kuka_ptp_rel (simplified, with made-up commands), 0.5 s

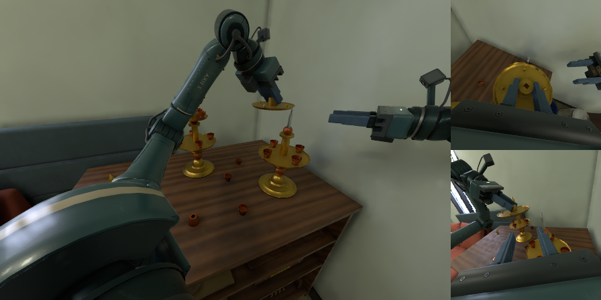R joints 94 2 -74 45 -24 58 -70, 563 168 341, -13 99 -8, 99 13 0, 44. L joints 91 57 -38 102 -104 102 28, 501 323 375, 72 -12 -69, -15 -99 2, 27. Torso joints 266. Base. Head 49 27. Camera 90 69 443, 59 67 -46, 75 -66 0

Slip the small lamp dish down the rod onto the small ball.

R: PTP_REL {A1 -0.03, A2 0.10, A3 -0.01, A4 0.18, A5 -0.03, A6 -0.06, A7 0.04}
L: PTP_REL {A1 7.05, A2 -14.57, A3 -9.92, A4 -17.57, A5 -16.31, A6 -0.04, A7 5.03}
L: GRIP(0.0)
